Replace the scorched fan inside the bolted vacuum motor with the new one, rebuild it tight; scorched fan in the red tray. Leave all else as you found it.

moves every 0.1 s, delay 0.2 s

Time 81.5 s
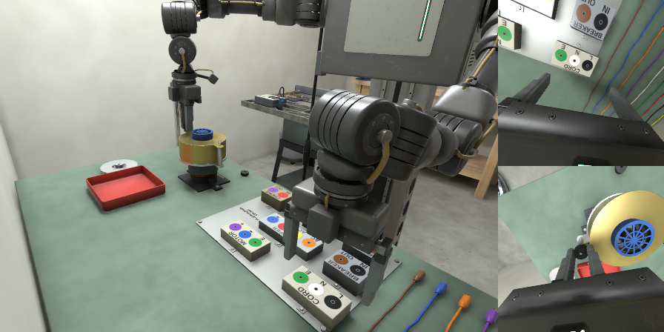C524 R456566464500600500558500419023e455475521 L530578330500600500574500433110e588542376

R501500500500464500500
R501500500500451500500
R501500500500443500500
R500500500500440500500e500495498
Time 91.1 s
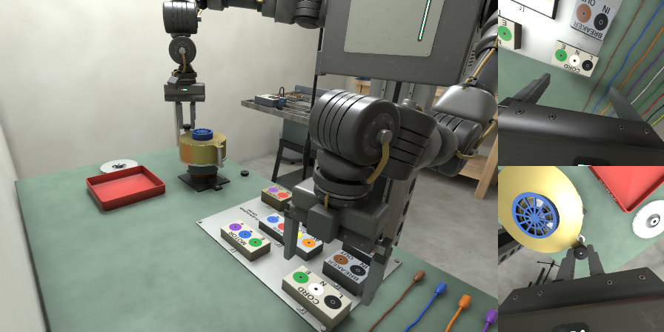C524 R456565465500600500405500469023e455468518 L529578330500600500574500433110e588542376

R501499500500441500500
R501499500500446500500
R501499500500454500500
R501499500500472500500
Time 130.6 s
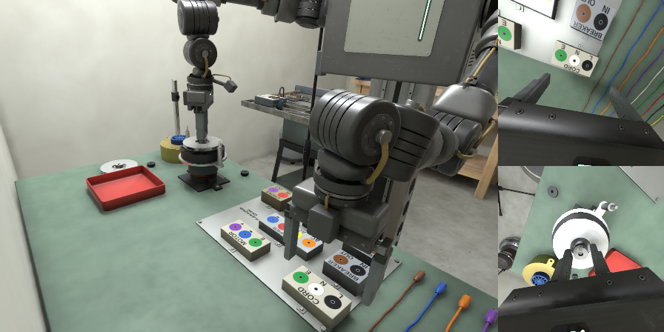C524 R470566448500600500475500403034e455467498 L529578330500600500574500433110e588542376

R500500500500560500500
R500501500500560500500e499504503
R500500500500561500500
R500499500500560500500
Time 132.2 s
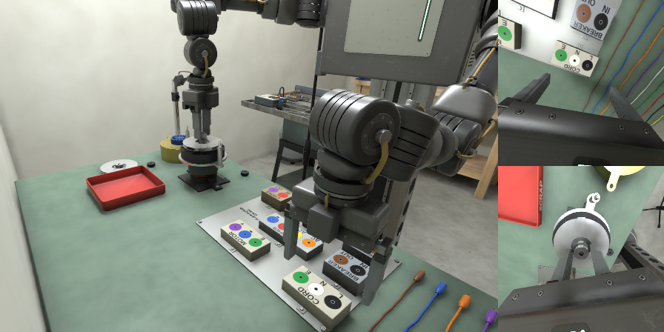C524 R470566448500600500558500581034e454474501 L529578330500600500574500433110e588542376

R500499500500560500500
R501500501500560499500
R500500501500559499500e500503502
R500500500500554500500
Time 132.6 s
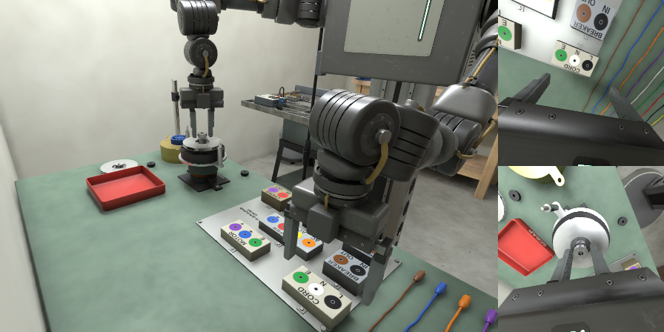C524 R470566448500600500600500507034e454473501 L530578330500600500574500433110e588542376

R500499499500545500500
R501500499500527500500
hold
hold
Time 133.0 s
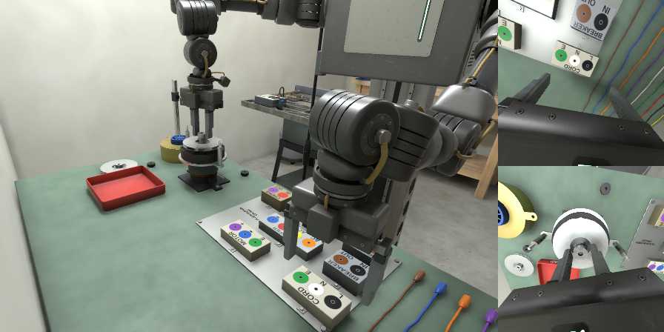C524 R470566448500600500580500440034e454474501 L530578330500600500574500433110e588542376

R500499501500500500500
hold
hold
R500500500500500500466
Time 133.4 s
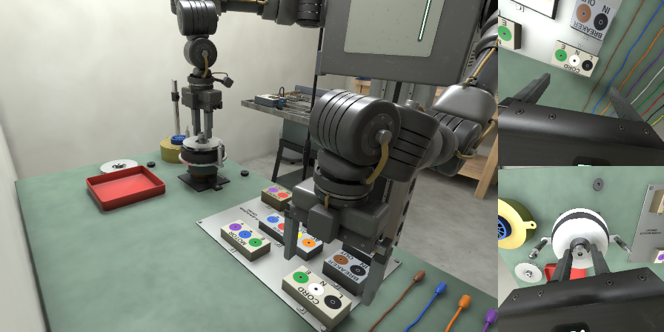C524 R470566448500600500577500436034e454474501 L530578330500600500574500433110e588542376

hold
hold
hold
hold
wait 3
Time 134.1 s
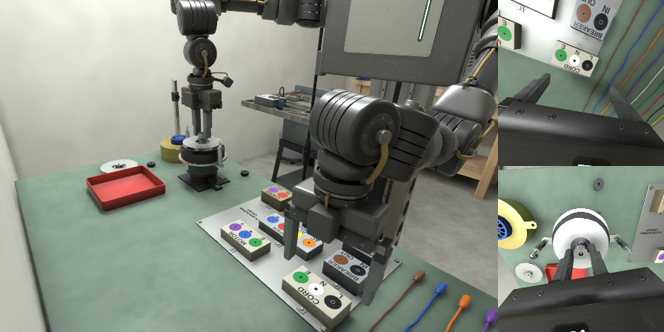C524 R470566448500600500577500436023e454474501 L530578330500600500574500433110e588542376

R501500499500497500500
R501500499500481500500
R501500499500464500500e500495498
R501500499500451500500
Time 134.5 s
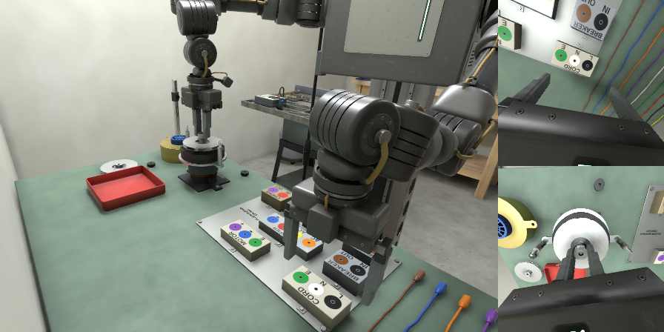C524 R470566448500600500584500445023e454474501 L529578330500600500574500433110e588542376

R501500500500444500500
R501500500500440500500
R501500500500439500500e500494499
R501500499500439500500
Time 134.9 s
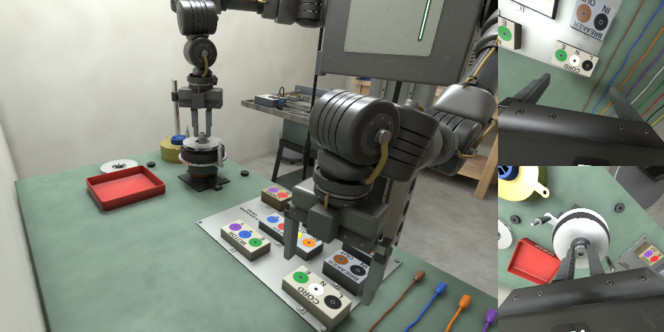C524 R470566448500600500598500520023e454473501 L529578330500600500574500433110e588541376

R501500499500439500500
R501500499500440500500
R501500499500440500500e500494499
R501500499500440500500
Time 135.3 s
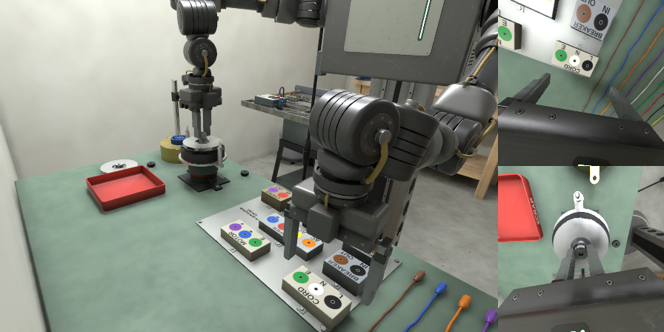C524 R470566448500600500547500588023e454471500 L529578330500600500574500433110e588541376

R501500499500440500500
R501500499500440500500e500495499
R501500499500440500500
R501500499500440500500
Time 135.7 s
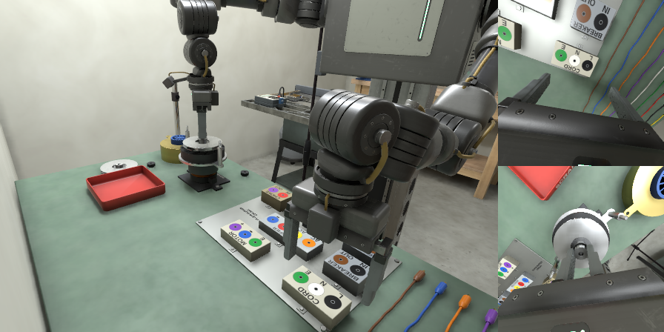C524 R470566448500600500462500592023e454469499 L529578330500600500574500433110e588541376

R501500499500440500500e500495500
R501500499500440500500
R501500499500440500500
R501500499500441500500e501495497
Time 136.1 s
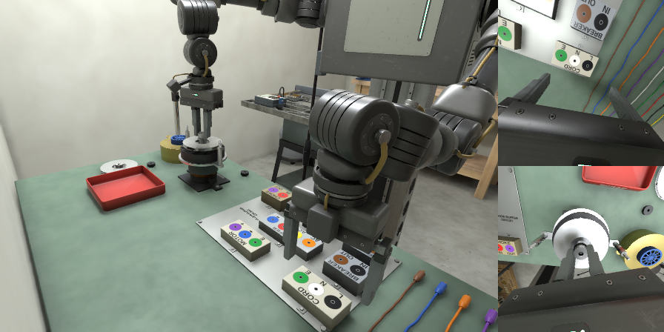C524 R470566448500600500404500529023e455467499 L530578330500600500574500433110e588542376

R501500499500439500500
R501500499500439500500e500503500
R501500499500440500500
R501500499500440500500
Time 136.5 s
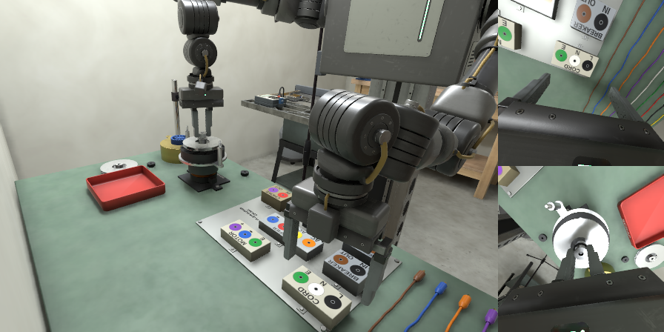C524 R470566448500600500416500445023e455466498 L529578330500600500574500433110e588542376

R501500499500441500500
R501500499500446500500
R501500499500455500500
R501500499500472500500
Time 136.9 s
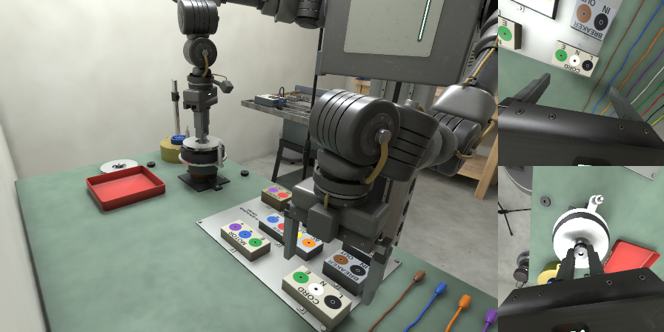C524 R470566448500600500485500401023e455466498 L529578330500600500574500433110e588542376

hold
hold
hold
R501500499500500500511
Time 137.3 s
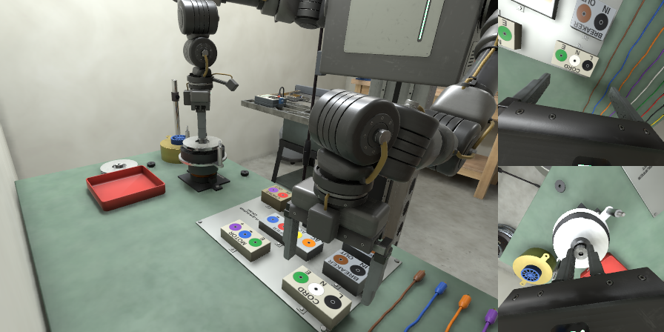C524 R470566448500600500510500401023e455466498 L529578330500600500574500433110e588542376

hold
hold
hold
R500500501500510500500
R500500501500528500500e500500500
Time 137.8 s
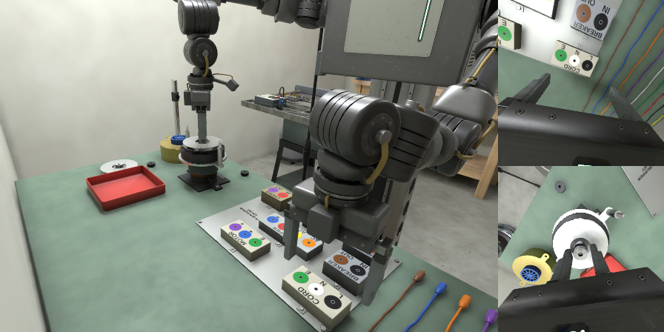C524 R471566448500600500510500401034e455466498 L530578330500600500574500433110e588542376

R500500500500544500500
R500499499499554500500
R500500500500558500500e499504503
R500500501500560500500
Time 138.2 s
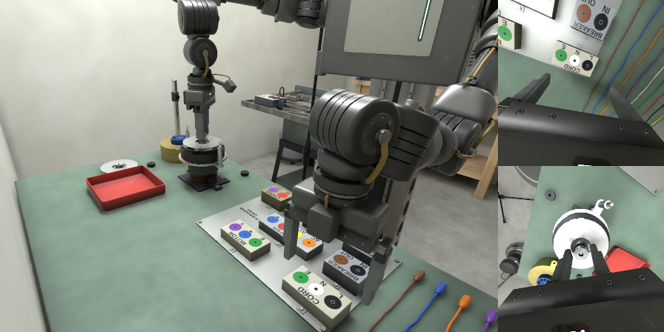C524 R470566448500600500465500406034e455467499 L530578330500600500574500433110e588542376

R500500500500560500500
R500500500500560500500e500502501
R500500500500560500500
R500499500500561500500
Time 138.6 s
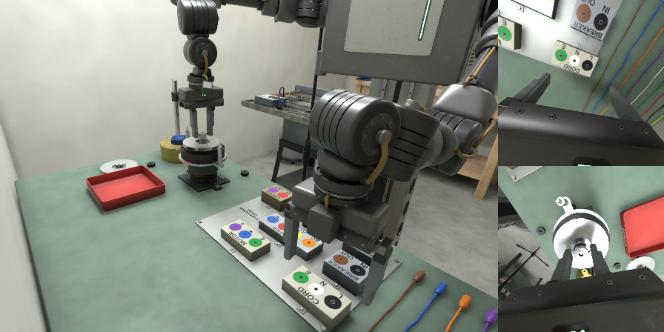C524 R470566448500600500406500466034e455468499 L530578330500600500574500433110e588542376

R500500500500560500500
R500500500500560500500
R500500500500560500500e500502500
R501500500500559500500
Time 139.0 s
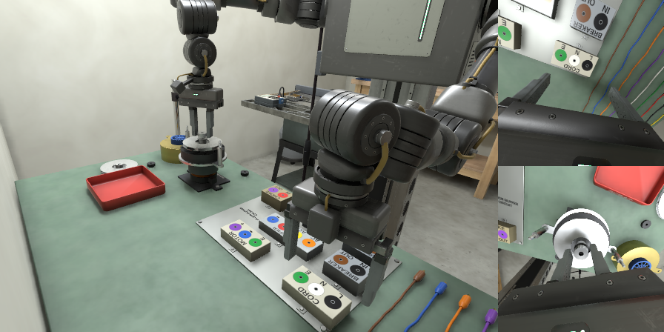C524 R470566448500600500415500552034e454471500 L530578330500600500574500433110e588542376

R501500500500560500500
R500500500500560500500
R500500500500560500500e500502500
R500500501501559500500
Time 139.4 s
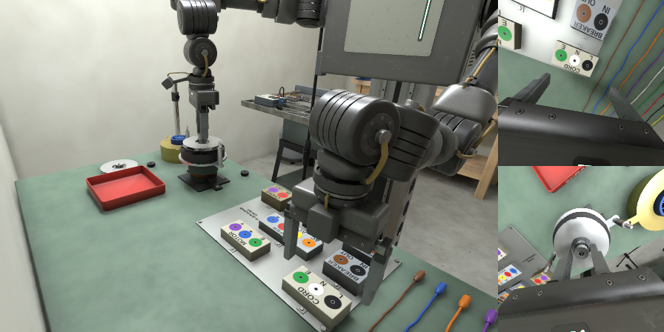C524 R470566448500600500486500599034e454473501 L530578330500600500574500433110e588542376

R500499500500560500500
R501500500500560500500
R501500500500560500500e500494498
R500500500500560500500
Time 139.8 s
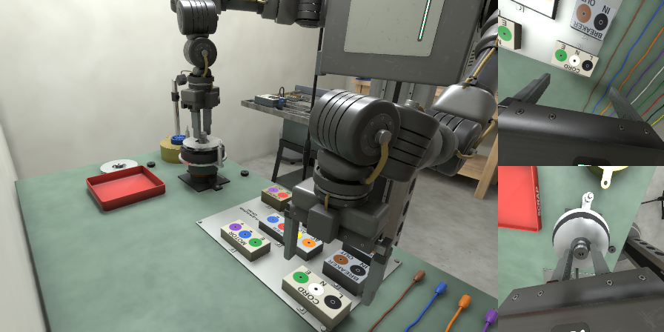C524 R470566448500600500567500575034e454474501 L530578330500600500574500433110e588542376

R500499500500560500500e500497500
R501500501500561499500
R500500500500557500500e500501500
R500500500500551500500
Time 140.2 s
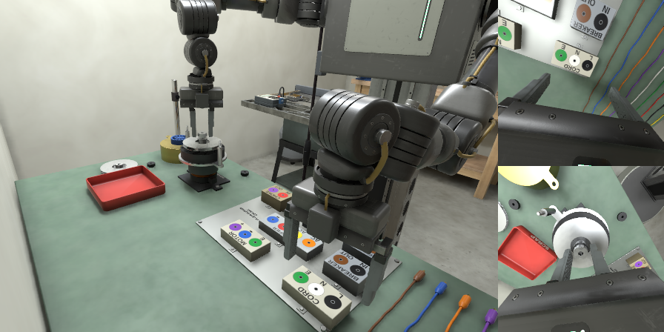C524 R470566448500600500600500496034e454473501 L530578330500600500574500433110e588542376

R500500499500536500500
R500500500500517500500
hold
hold
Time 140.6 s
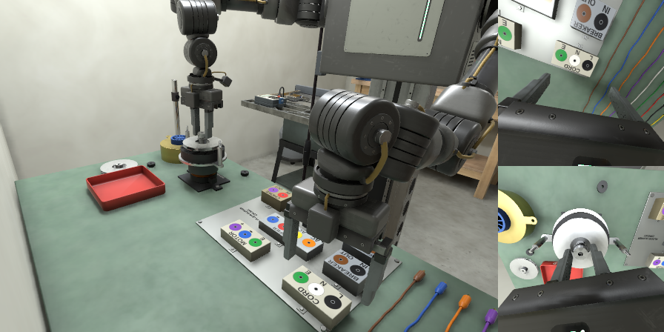C524 R470566448500600500578500438034e454474501 L530578330500600500574500433110e588542376

R501500500500500500500
hold
R500500500500500500466
hold
hold
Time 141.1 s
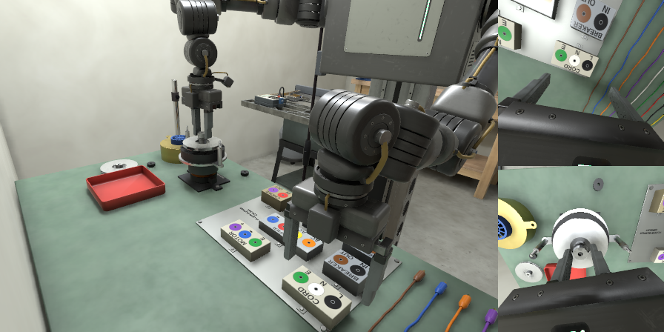C524 R470566448500600500577500437034e454474501 L530578330500600500574500433110e588542376

hold
hold
hold
R501499500500490500500
R501499500500472500500
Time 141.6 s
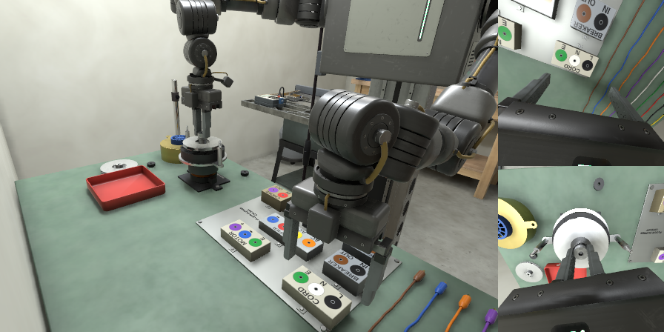C524 R470566448500600500577500436023e454474501 L529578330500600500574500433110e588542376

R501499500500457500500e500497500
R501499500500447500500
R501499500500441500500e501494497
R501499500500440500500
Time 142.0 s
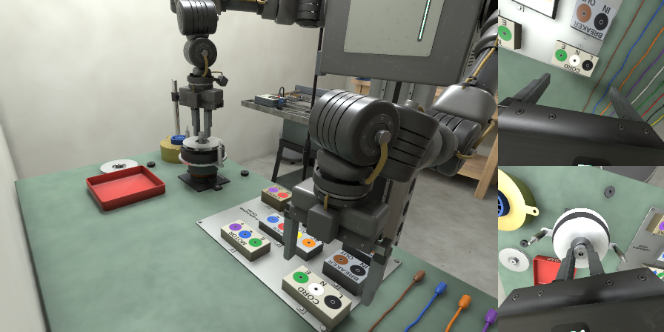C524 R470566448500600500597500477023e454473501 L529578330500600500574500433110e588542376

R501499500500440500500
R501499500500441500500e501496498
R500499500500440500500
R500499500500440500500
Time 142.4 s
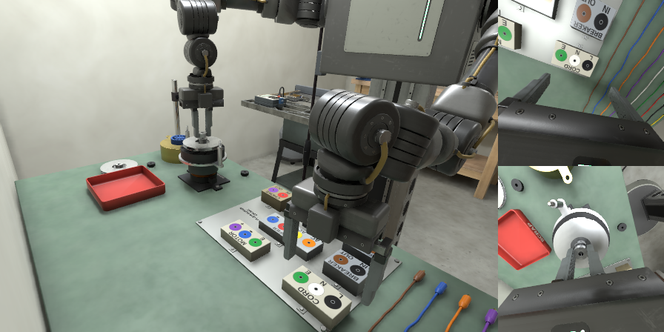C524 R470566448500600500580500560023e454471500 L529578330500600500574500433110e588542376

R500499500500440500500e501495497
R500499500500440500500
R500499500500440500500
R500499499500439500500e501494496
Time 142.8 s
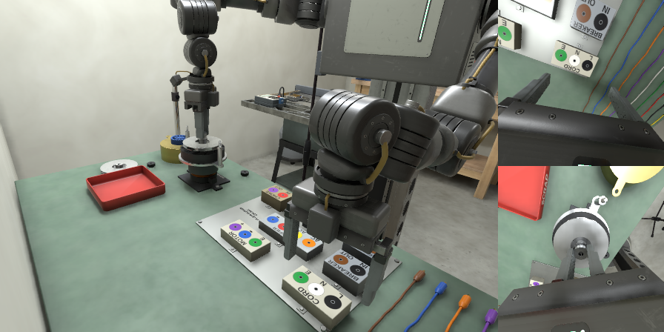C524 R470566448500600500505500600023e454469500 L529578330500600500574500433110e588542376

R500499499500440501500
R500499499500440501500
R500499499500440500500
R500499499500439500500e501494497
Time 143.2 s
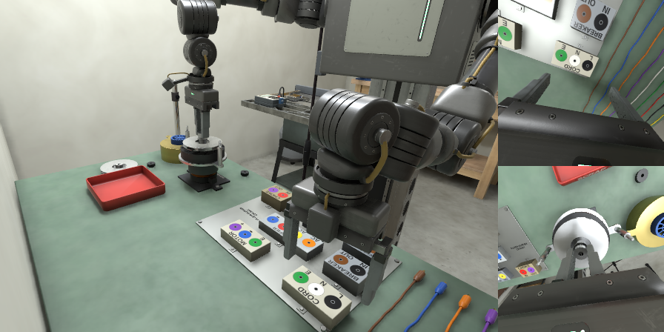C524 R470566448500600500426500568023e455467499 L530578330500600500574500433110e588542376

R500499499500439500500
R501499499500440500500
R501499499500441500500e499503502
R501499499500439500500
